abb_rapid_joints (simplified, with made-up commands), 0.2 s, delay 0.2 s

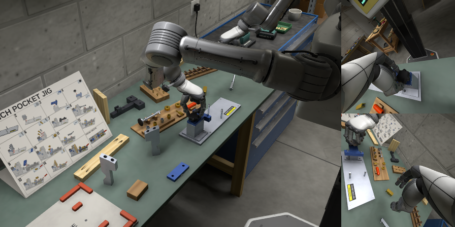R joints 107 81 -138 133 23 -22 81, 540 -250 1056, 0 0 -100, 82 57 0, 51, tips 13 17 134, 25 85 136, 7 85 135, -11 44 71. L joints 95 42 -126 88 -26 57 50, 513 95 966, 2 -1 -100, 87 49 1, 19, tips 16 -33 133, 22 -78 136, 5 -57 130, -12 -47 60. Torso joints 816. Base. Camera -49 1102 1806, 45 -67 -59, -83 -55 0
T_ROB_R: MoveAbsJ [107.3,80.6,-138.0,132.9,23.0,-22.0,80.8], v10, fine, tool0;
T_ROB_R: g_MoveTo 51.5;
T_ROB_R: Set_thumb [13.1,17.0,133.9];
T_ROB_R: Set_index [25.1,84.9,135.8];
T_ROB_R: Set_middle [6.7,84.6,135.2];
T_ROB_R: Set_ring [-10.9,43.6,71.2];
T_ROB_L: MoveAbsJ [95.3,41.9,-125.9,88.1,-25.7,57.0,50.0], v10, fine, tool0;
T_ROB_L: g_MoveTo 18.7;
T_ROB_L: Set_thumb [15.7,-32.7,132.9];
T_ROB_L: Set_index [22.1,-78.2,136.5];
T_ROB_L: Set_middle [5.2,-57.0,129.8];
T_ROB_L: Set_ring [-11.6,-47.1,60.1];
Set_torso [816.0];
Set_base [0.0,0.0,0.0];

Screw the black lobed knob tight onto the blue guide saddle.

T_ROB_R: MoveAbsJ [107.5,80.3,-137.8,133.3,23.0,-22.7,81.2], v10, fine, tool0;
T_ROB_R: g_MoveTo 51.3;
T_ROB_R: Set_thumb [13.0,16.3,133.9];
T_ROB_R: Set_index [25.1,84.8,135.8];
T_ROB_R: Set_middle [6.8,84.9,135.2];
T_ROB_R: Set_ring [-10.9,43.6,71.3];
T_ROB_L: MoveAbsJ [96.1,39.8,-126.4,86.6,-29.6,63.1,44.2], v50, fine, tool0;
T_ROB_L: g_MoveTo 2.6;
T_ROB_L: Set_thumb [19.0,-63.6,120.4];
T_ROB_L: Set_index [22.8,-53.0,129.5];
T_ROB_L: Set_middle [5.6,-56.4,128.3];
Set_base [0.1,0.1,0.0];
